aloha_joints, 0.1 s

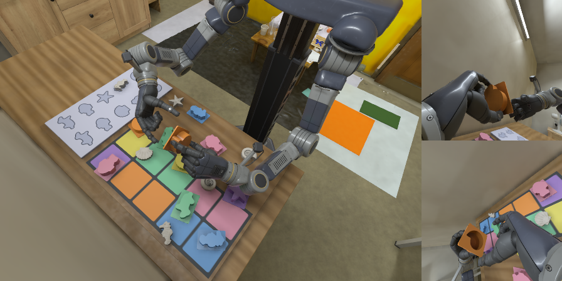R joints 34 45 -36 93 68 -73 80, 575 -75 240, 4 99 -16, 84 -12 -54, 61, tips 15 -5 125, 15 98 125, 7 44 74, -10 40 66, -21 39 60. L joints 18 34 -28 70 128 -53 -47, 585 9 247, 2 -100 -5, -68 3 -73, 43, tips 15 -7 124, 15 -86 125, 6 -45 63, -10 -43 56, -22 -42 51. Torso joints 592. Base. Camera 812 249 783, -45 -30 -84, -63 78 6
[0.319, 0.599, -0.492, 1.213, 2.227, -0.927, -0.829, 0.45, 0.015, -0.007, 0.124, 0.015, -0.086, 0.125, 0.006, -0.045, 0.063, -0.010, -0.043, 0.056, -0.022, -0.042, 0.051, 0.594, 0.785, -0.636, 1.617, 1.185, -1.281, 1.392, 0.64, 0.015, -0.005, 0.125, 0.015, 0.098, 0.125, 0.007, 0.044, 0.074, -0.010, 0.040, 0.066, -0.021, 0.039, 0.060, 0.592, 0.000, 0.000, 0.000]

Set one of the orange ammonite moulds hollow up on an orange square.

[0.291, 0.595, -0.463, 1.183, 2.289, -0.961, -0.870, 0.29, 0.016, -0.024, 0.123, 0.016, -0.070, 0.124, 0.006, -0.045, 0.062, -0.010, -0.043, 0.056, -0.021, -0.041, 0.051, 0.537, 0.757, -0.629, 1.569, 1.255, -1.161, 1.345, 0.63, 0.015, -0.005, 0.125, 0.015, 0.098, 0.125, 0.007, 0.044, 0.074, -0.010, 0.040, 0.065, -0.021, 0.039, 0.060, 0.592, 0.000, 0.000, 0.000]
